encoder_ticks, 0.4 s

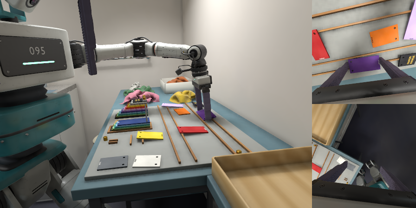R joints 135 42 -102 106 -53 99 -72, 370 -180 278, 0 0 -100, -71 -71 0, 128. L joints 96 54 -103 74 -89 79 -139, 561 411 30, 9 5 -99, -36 93 1, 119. Torso joints 284. Base. Camera 634 -414 294, -33 91 -26, 95 32 -7
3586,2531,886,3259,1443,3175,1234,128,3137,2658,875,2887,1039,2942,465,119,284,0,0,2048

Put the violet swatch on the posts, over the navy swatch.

3586,2532,886,3262,1442,3174,1235,128,3218,2698,878,2972,1060,3016,602,111,285,0,0,2048
